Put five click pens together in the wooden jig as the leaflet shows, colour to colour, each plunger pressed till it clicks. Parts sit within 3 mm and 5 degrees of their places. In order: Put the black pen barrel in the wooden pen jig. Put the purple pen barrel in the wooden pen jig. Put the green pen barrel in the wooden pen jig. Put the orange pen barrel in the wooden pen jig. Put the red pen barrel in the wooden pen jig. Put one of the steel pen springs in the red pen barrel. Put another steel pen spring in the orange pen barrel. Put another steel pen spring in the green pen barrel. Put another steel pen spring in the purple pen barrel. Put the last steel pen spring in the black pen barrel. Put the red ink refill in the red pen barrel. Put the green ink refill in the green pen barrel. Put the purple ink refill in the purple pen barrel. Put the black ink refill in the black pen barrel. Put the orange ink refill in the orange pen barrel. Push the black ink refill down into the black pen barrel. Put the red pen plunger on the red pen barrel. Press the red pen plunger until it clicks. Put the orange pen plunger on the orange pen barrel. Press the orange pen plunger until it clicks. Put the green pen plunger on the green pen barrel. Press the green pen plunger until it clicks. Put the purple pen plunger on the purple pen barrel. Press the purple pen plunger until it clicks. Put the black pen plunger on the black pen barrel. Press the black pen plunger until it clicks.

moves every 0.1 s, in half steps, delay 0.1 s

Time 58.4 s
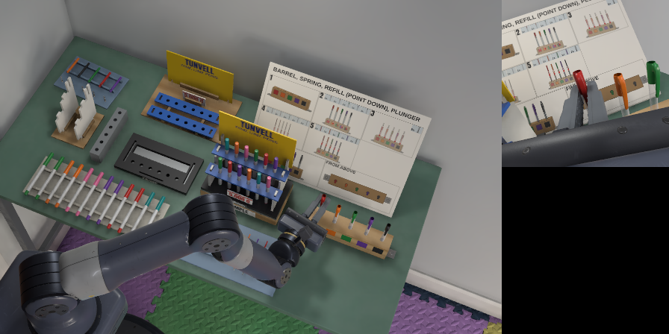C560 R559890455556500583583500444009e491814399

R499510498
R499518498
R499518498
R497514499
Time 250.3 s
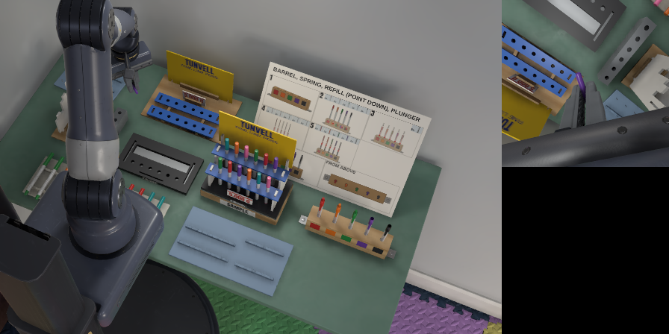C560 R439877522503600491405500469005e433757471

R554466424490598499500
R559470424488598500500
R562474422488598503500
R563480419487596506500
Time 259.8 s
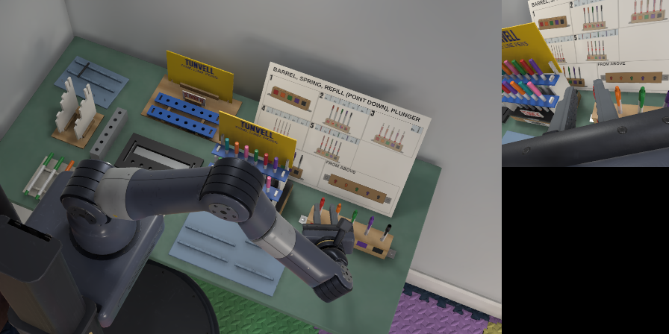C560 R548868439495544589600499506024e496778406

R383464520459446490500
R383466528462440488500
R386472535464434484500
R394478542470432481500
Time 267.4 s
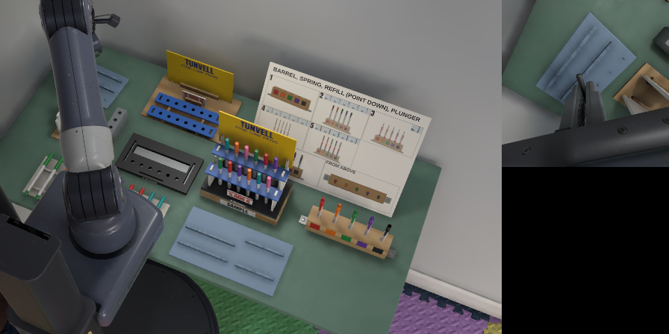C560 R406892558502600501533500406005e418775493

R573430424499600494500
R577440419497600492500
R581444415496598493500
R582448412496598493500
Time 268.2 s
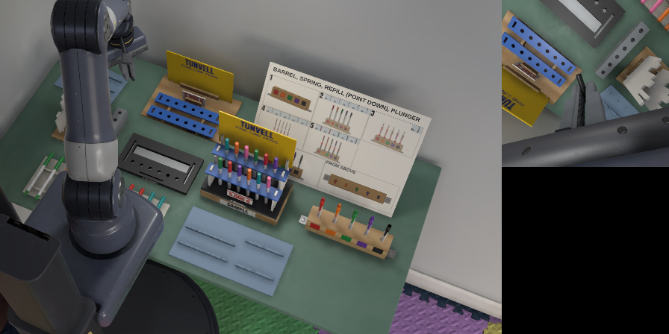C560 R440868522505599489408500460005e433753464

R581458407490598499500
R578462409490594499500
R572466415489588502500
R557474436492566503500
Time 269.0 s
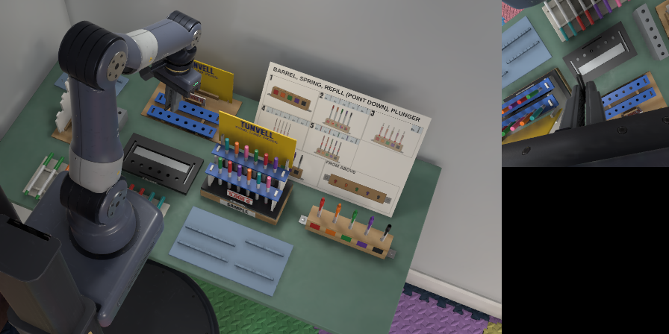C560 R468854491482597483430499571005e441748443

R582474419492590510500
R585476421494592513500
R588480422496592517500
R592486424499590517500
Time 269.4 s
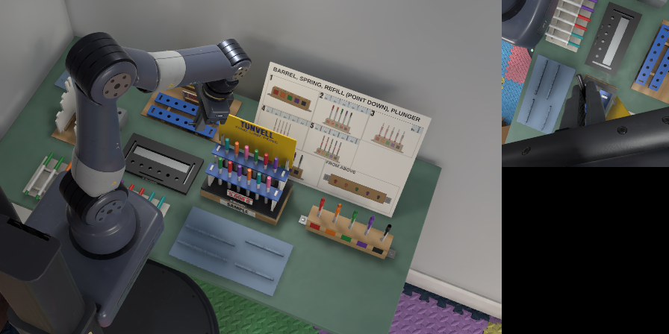C560 R485849474466594498490499600005e447748437

R595490429503588520500
R597494436506584522500
R600500441511582521500
R602508444514578519500
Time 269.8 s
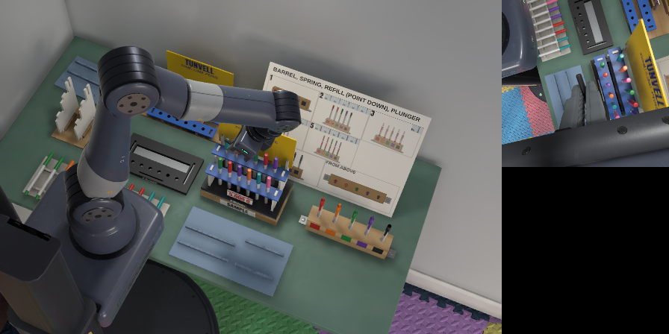C560 R506847459459587526554500584005e462752431

R605512449520574518500
R609520456528570518500
R612528461532566518500
R612538468536560513500
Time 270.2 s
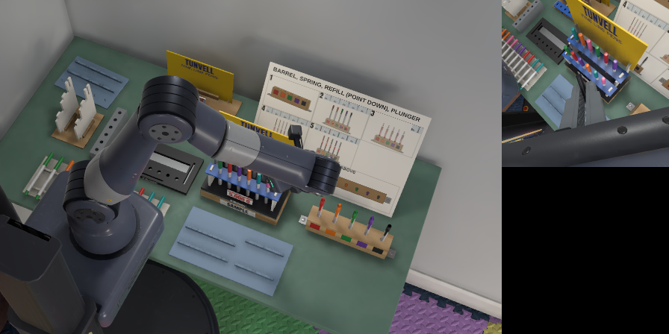C560 R532851447472571565592501539005e480761419

R612544476541556510500
R612550480544550506500
R614556483546544502500
R614558486548542498500
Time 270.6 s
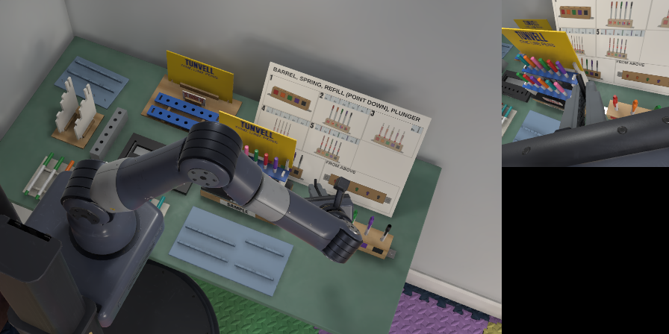C560 R554859443495549587600501506005e498780407

R613556484546544495500
R612554483546544490500
R604552483542540488500
R583544486533532489500
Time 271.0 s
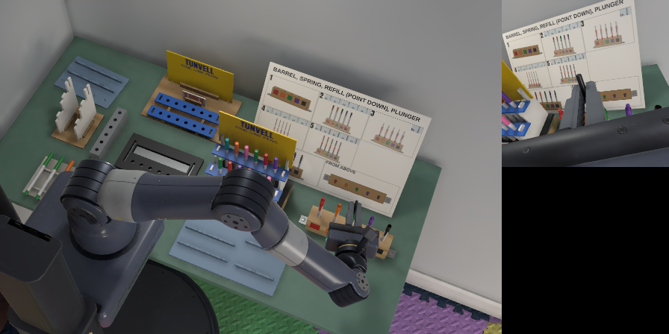C560 R578871438524516596597501476005e510804400

R558530490523524491500
R528514499513514494500
R508504505
hold
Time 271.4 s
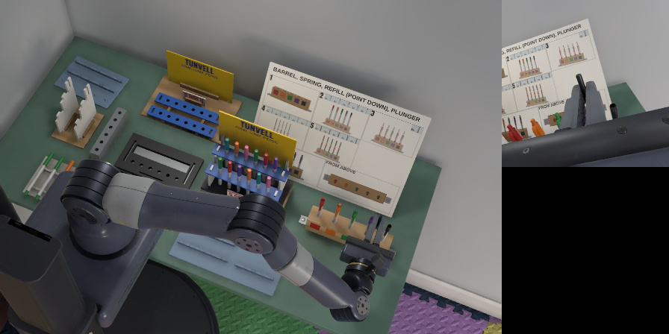C560 R589877436538500592592501462005e513814399

hold
hold
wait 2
R496500505
hold
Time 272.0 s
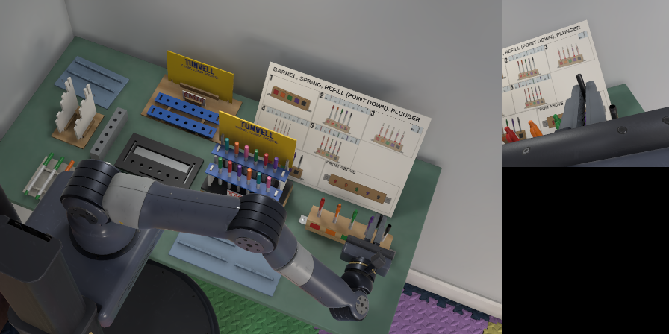C560 R589877436538500592592500462005e513814400

hold
hold
R514498503
R530498507
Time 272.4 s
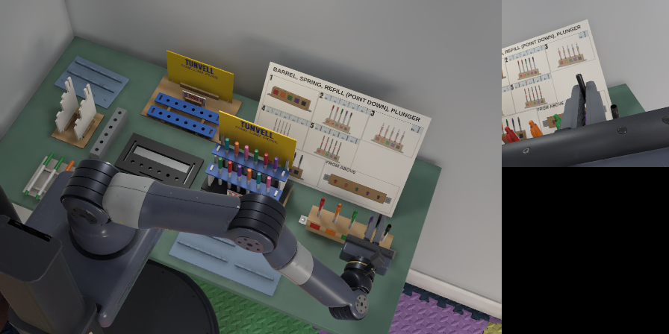C560 R590877437538500592592500462005e514815400

R539502509
R536506508
R520510506
R507514503
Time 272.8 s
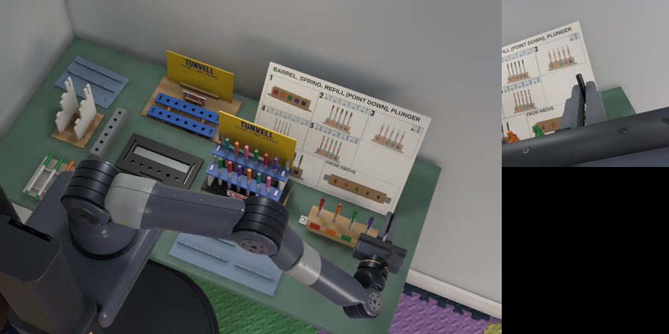C560 R597878438538500593593500462005e516821402

R500510500
hold
hold
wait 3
R497498499
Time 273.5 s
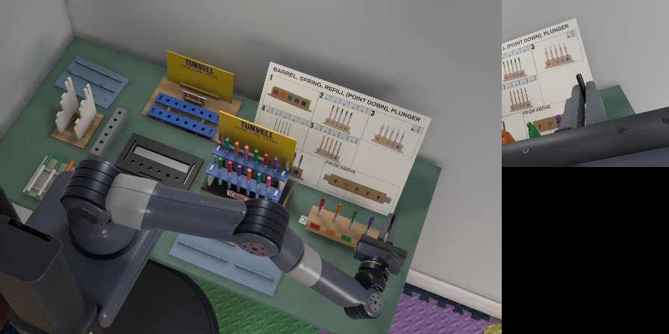C560 R598880438538500592592500462005e516823402

hold
hold
hold
R498510501
R499522503
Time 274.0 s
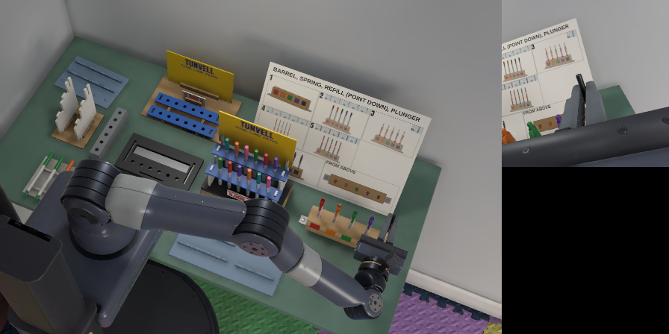C560 R597880438538500592592500462005e516823401

R499522503
R498514501
R497504502497500499500
R496500505
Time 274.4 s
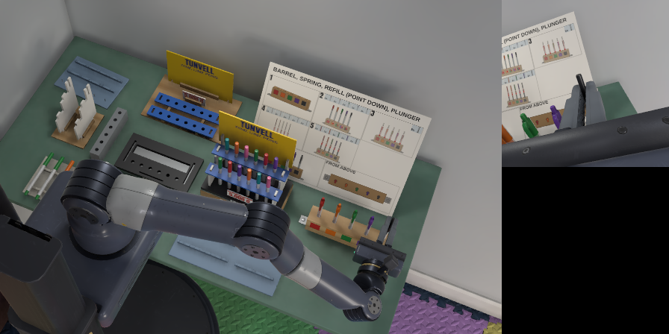C560 R597884438538500592592500462005e516826401

R496498505
hold
hold
R497498499502500499510
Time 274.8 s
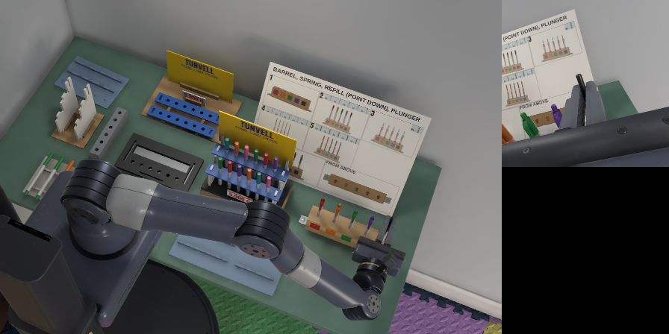C560 R597884439538501592592500462005e516826402

R499498498502500499507
R500498500500500500500
R498498501
hold
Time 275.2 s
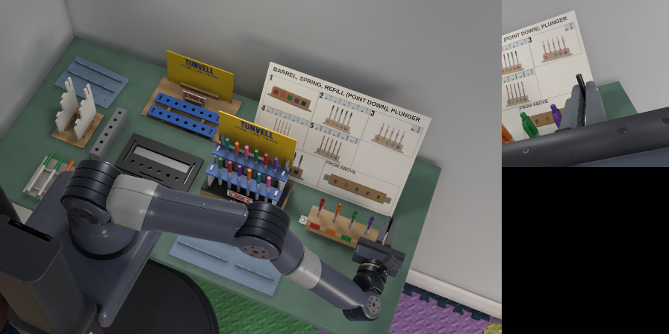C560 R597884439538500592592500462010e516826402

hold
R498496501
R498486501
R498478501
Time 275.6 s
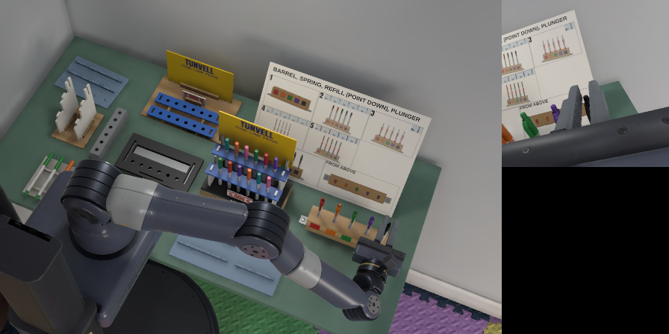C560 R597884439538500592592500462012e516825402

R498482501
hold
hold
R498498501500500500487
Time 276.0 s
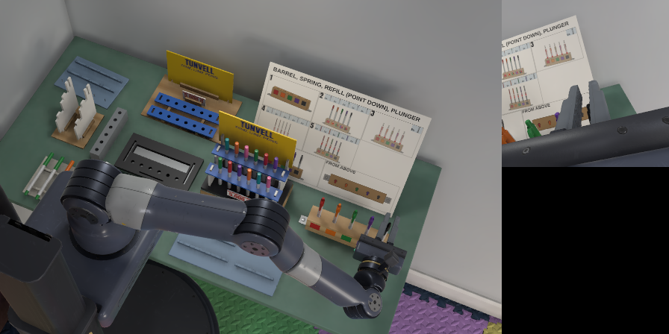C560 R597881439538500592592500462012e516823402

hold
hold
R498500501
hold
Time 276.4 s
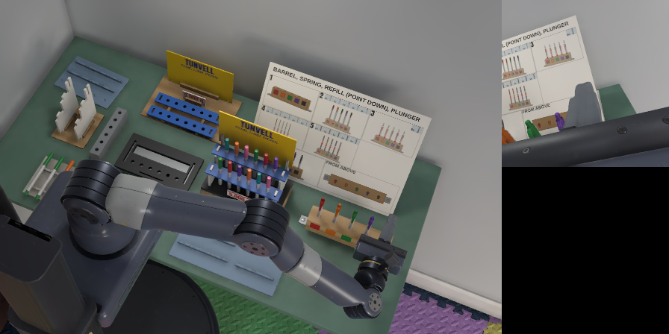C560 R597881439538500592592500462000e516823402

R497506499
R497510499
R498510501
R497508502
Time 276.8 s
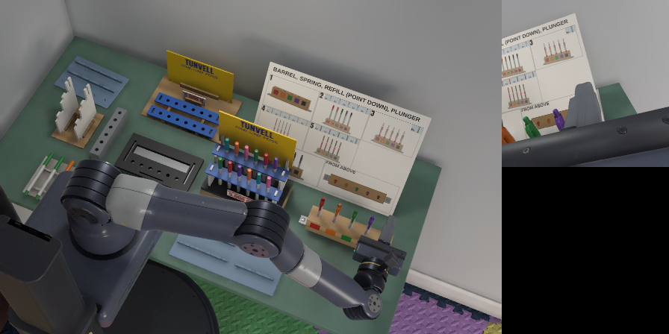C560 R597882439538500592592500462000e516825402

R497508502
hold
hold
R498500501
R497492499
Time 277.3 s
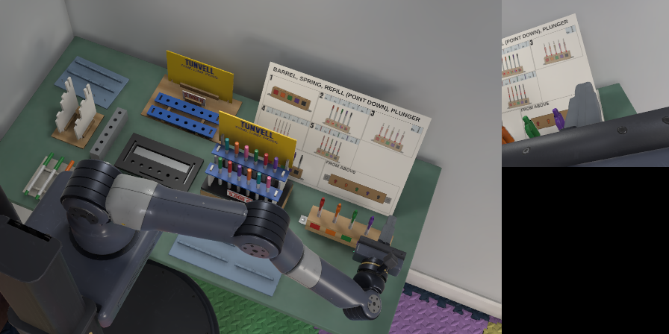C560 R597883439538500592592500462000e516825402

R491488485
R483486468498500501540
R479490462492500503540
R473494465483500506540
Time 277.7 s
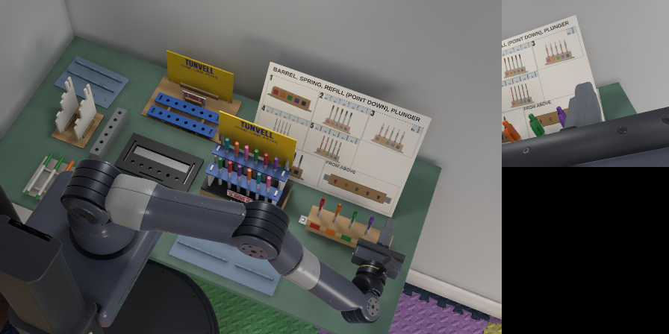C560 R595881434538501592592500462004e514821398

R467500478471500511540
R463506490463500516533
R460508496459500518500
R457506499457500517500
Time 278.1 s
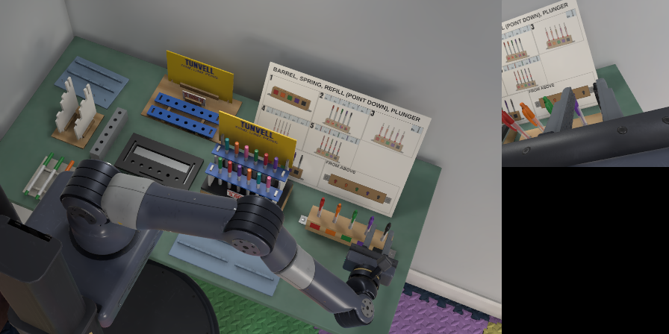C560 R588882430538525589592500461040e510804398

R446506500455500518500
R437506497453498519500
R441504496461498517500
R457502499471498511500
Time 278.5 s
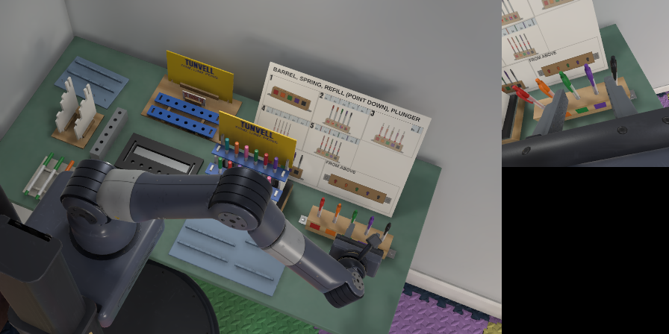C560 R577883429532558575592500461050e502787403

R476500499484498505500
hold
hold
hold
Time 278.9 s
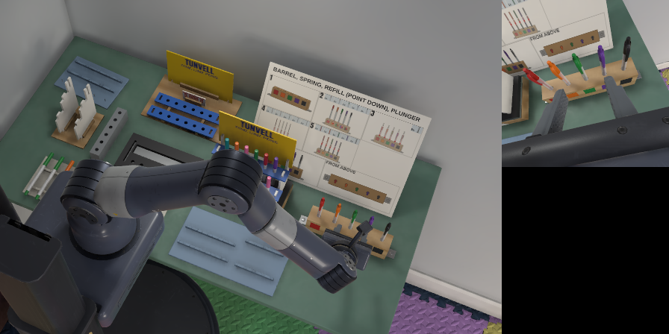C560 R572883429529566570592499462050e500784405

hold
hold
R499500503
hold
hold
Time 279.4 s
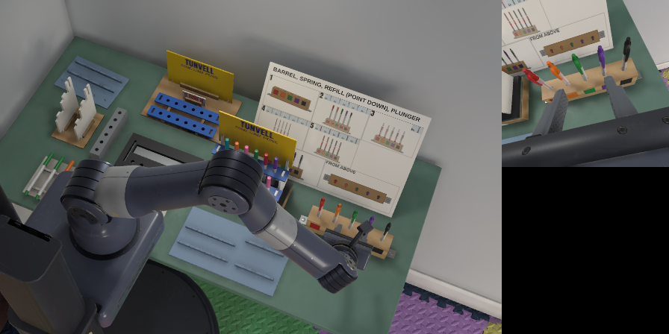C560 R572884429529566570593499462050e500784405

hold
R510504501510502496472
R524508501523504491500
R541514498535506485500
R552516496545506482500
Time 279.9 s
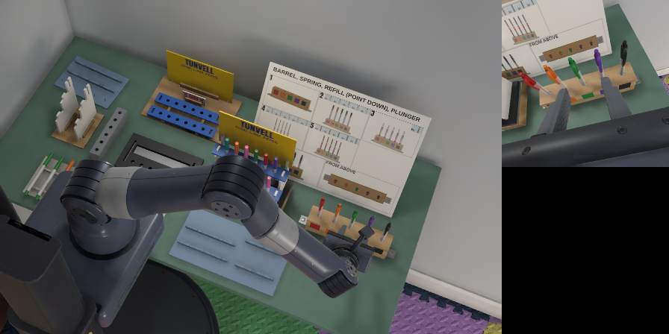C560 R576885429533556576592500460033e504792401

R555518497550506478500
R552516496551506476500
R541510498543506478500
R532506502536504482500
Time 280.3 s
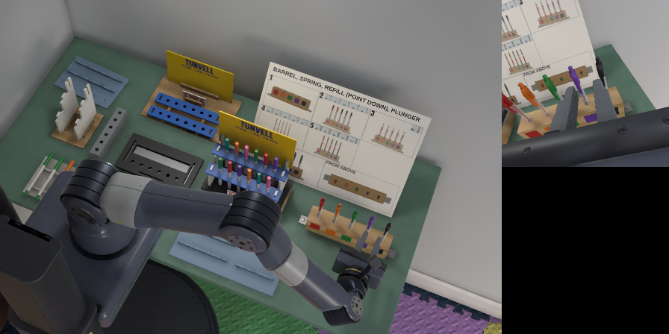C560 R588889428542520588590500457022e512815395

R525500513527502486500
R522500524517504489500
R521500534509504495500
R518500536
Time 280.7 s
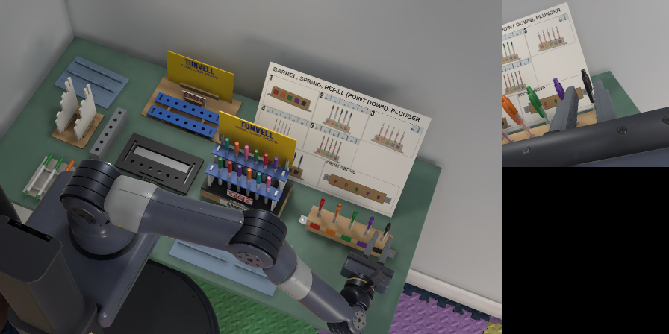C560 R594889431545501589589500455022e515825398

R514500534502500499500
R511498526
R506498513500500500500
hold
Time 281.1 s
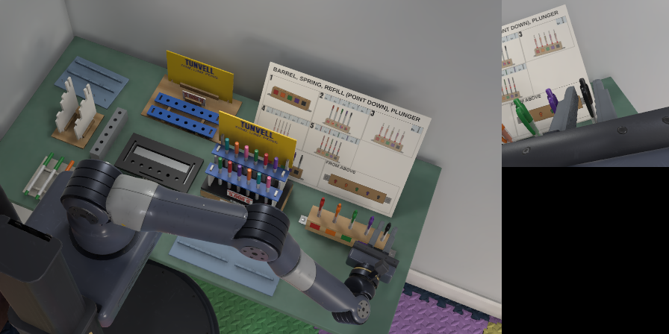C560 R597889438545500589589500455022e516827401

R498498501
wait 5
R497498499
hold
hold
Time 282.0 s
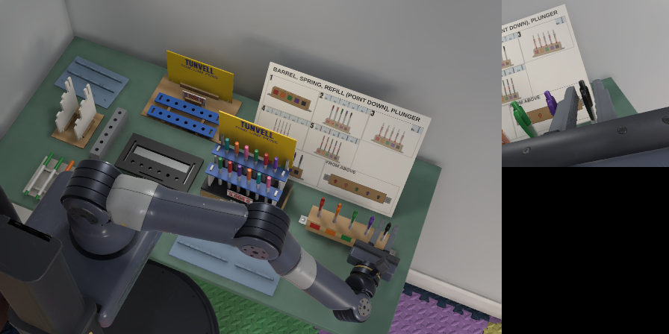C560 R597889438545500589589500455022e516826401

hold
R498498501500500500478
hold
hold
hold
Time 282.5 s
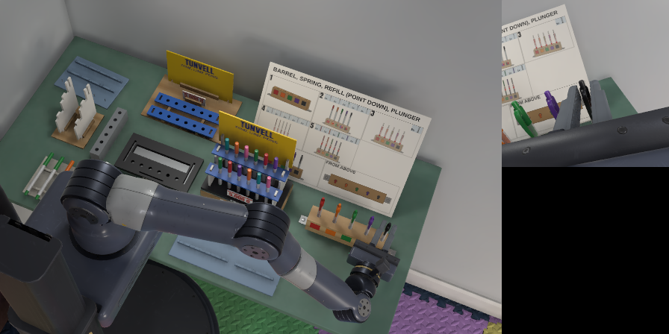C560 R597889438545500589589500455010e516826401

hold
hold
R497498499500498500500
R497498499500492500500
R497498502500488500500
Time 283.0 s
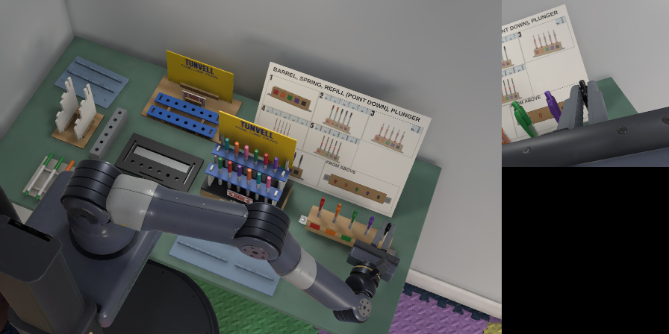C560 R597889437544500590590500456009e516828401

R497498502499484498500
R497498502499484498500
R498498501500486500500
R498498501500490500500
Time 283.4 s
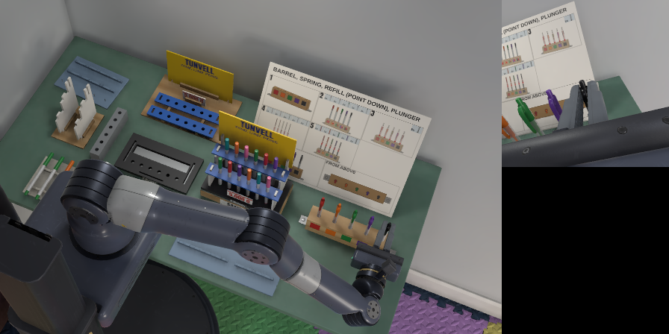C560 R597889438534501594594500466009e517833401

hold
hold
hold
R498498501500500500513
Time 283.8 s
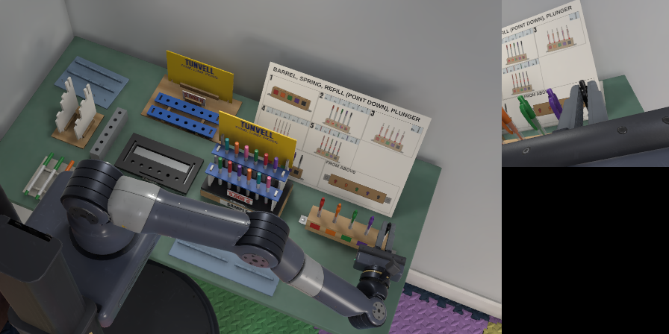C560 R597889438531501595595500469009e517835401

R496498498
R493496481
R482496464
R464496464500504500500
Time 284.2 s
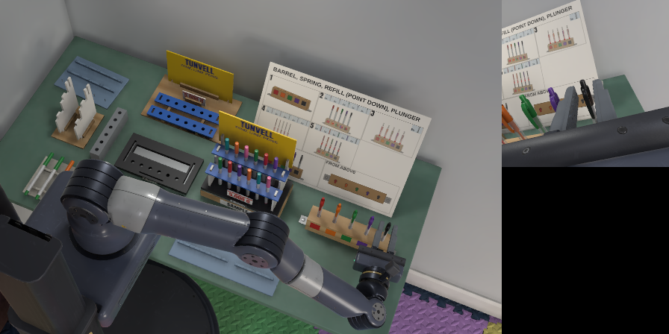C560 R596889435531501595595500469022e516834398

R447498479500506500500
R448500507500506500500
R459502528500504500500
R483502541500502500500
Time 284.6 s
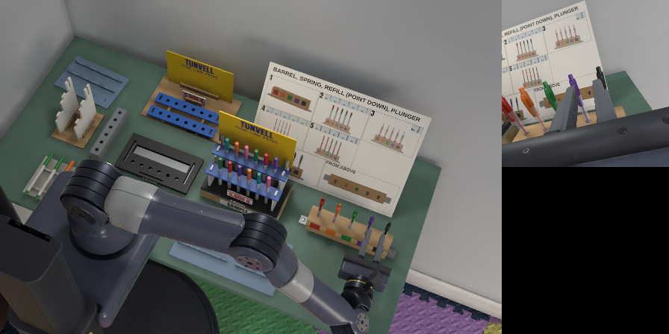C560 R586889433535500594594500465022e514823397

R504502540
R510500536
R508498528
R503498517
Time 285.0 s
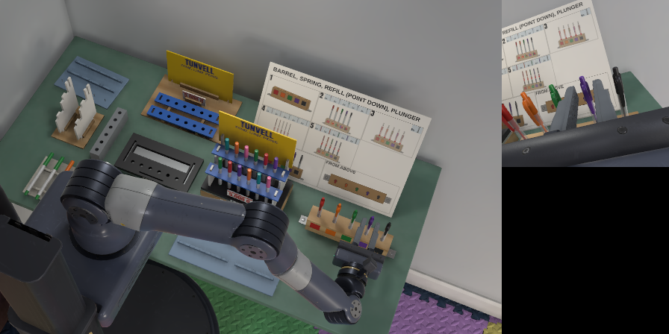C560 R586889440535500594594500465022e516823401

hold
hold
hold
R498498501500500500478
hold
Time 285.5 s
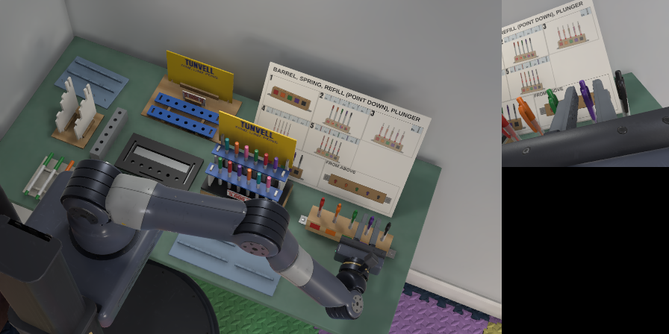C560 R587889442535500594594500465020e516823402

R500498500499502498500
R500498500499504498500
R497498499500506500500
R497498499500506500500
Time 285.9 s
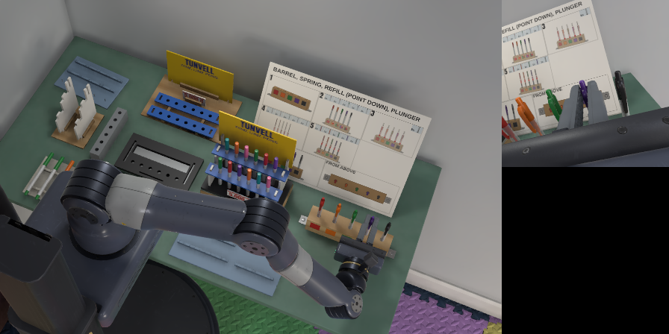C560 R587889442537500593593500463009e516822402

R498500501500506500500
R498500501500504500500
hold
R498498501500502500500
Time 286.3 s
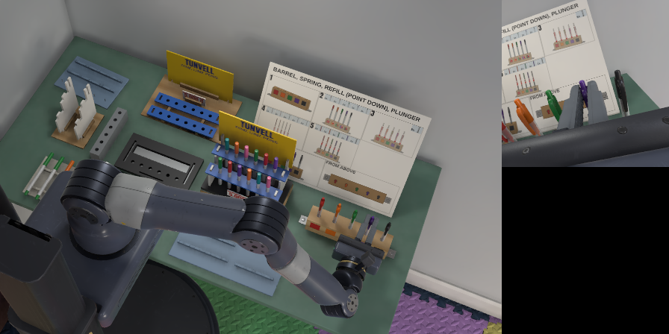C560 R587889442541500591591500459009e516821402

hold
hold
R498498501500500500513
hold
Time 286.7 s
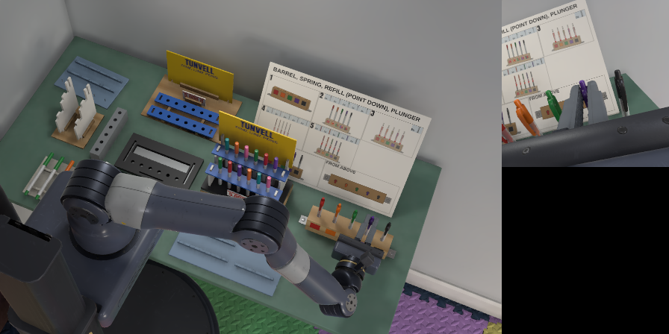C560 R587889442541500591591500459009e516821402

hold
hold
R498498497
R490496480
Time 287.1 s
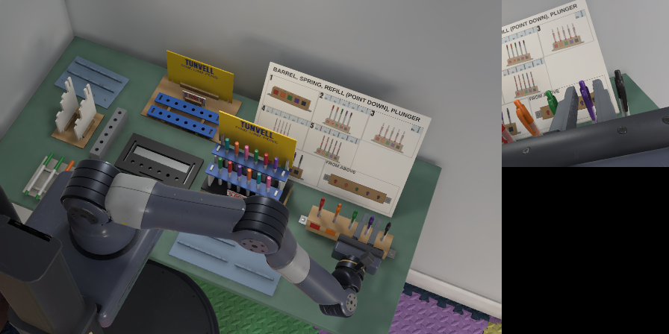C560 R587889442541500591591500459022e515821402

R480494463497498499528
R471490457485498507500
R466488460471498513500
R464486473457498517500
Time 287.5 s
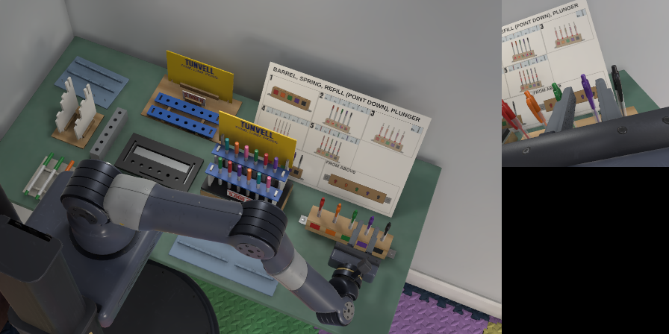C560 R583888434541508591591500459038e512812397

R466486483448498523500
R469486491445496525500
R469486491446496524500
R475488490455498518500
